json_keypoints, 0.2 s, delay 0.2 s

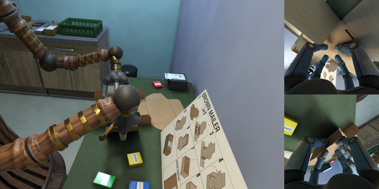R 655 -192 897, -5 54 -84, -7 84 54, 41, tips 0 -31 179, 30 0 179, 0 30 179, -30 0 179. L 647 38 835, 0 -64 -77, 0 77 -64, 39, tips 0 29 178, 30 0 179, 0 -30 179, -30 0 179. Base. Camera 631 -798 1453, 15 82 -55, 99 -13 6
{"right": {"points": [660.6, -256.8, 997.5, 657.2, -217.5, 880.1, 652.6, -166.5, 913.2], "thumb": [0.0, -30.7, 179.1], "index": [29.8, -0.2, 178.7], "middle": [0.0, 29.9, 178.8], "ring": [-29.9, -0.2, 178.7]}, "left": {"points": [646.6, 114.6, 927.3, 646.7, 60.0, 816.5, 646.6, 15.0, 854.1], "thumb": [0.0, 28.5, 178.2], "index": [29.9, 0.2, 178.9], "middle": [-0.1, -29.8, 178.8], "ring": [-29.9, -0.2, 179.0]}, "base": [0.0, 0.0, 0.000]}

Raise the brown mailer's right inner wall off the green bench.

{"right": {"points": [662.2, -169.8, 1042.3, 661.4, -164.3, 918.8, 660.3, -107.2, 935.7], "thumb": [0.0, -29.6, 178.7], "index": [30.2, -0.2, 179.0], "middle": [0.0, 29.4, 178.8], "ring": [-30.2, -0.2, 178.8]}, "left": {"points": [646.0, 113.8, 921.1, 645.6, 65.5, 804.9, 645.7, 7.4, 853.9], "thumb": [0.0, 45.6, 183.3], "index": [29.2, 0.2, 179.1], "middle": [-0.1, -30.2, 178.9], "ring": [-29.2, -0.2, 179.2]}, "base": [0.0, 0.1, 0.000]}
